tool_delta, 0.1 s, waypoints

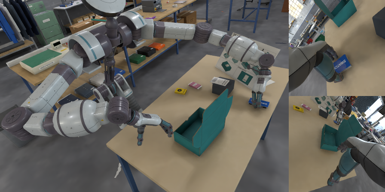R -70 680 576, 3 100 -9, 95 0 30, 119, tips 21 -14 152, 30 130 153, 6 130 155. L 588 852 915, 15 98 -13, 61 2 79, 70, tips 21 -13 153, 30 -103 154, 6 -103 155. Base. Camera 1673, -10 60 80, 99 17 0

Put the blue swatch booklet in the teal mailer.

R498502501500500500499t500500500i500500500m500500500 L502501507500500501478t501488500i500512500m500512500 B500500500
